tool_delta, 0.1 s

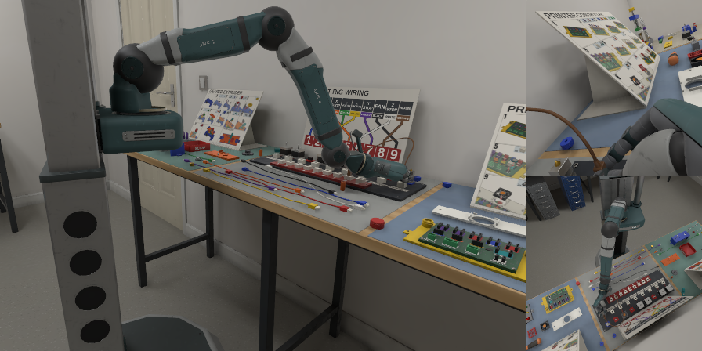R 419 255 921, 64 44 64, 71 0 -71, 0, tips 17 38 124, 18 56 126, 7 45 63. Base. Camera 297, 1 27 96, 100 -3 0

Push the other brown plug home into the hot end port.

R489498503500498501501t500527488i503473486m500500501
